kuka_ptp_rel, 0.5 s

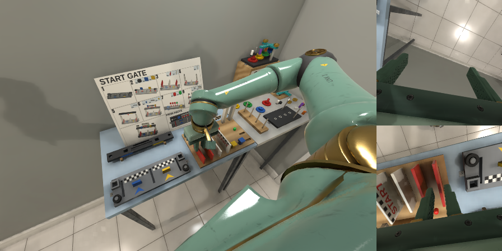R joints 98 63 -108 131 -131 91 -127, 372 -256 75, 0 0 -100, 17 99 0, 20. L joints 141 58 -128 105 -102 100 -172, 474 338 250, 0 0 -100, 0 100 0, 110. Torso joints 277. Base. Camera 156 -46 530, 54 -39 -74, -58 -81 0

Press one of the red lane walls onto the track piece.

R: PTP_REL {A1 -2.88, A2 -1.72, A3 -3.44, A4 -2.67, A5 -2.24, A6 -5.83, A7 3.34}
L: PTP_REL {A1 0.20, A2 0.04, A3 0.01, A4 0.04, A5 0.00, A6 0.16, A7 -0.07}
SET_torso({t1 -0.9})
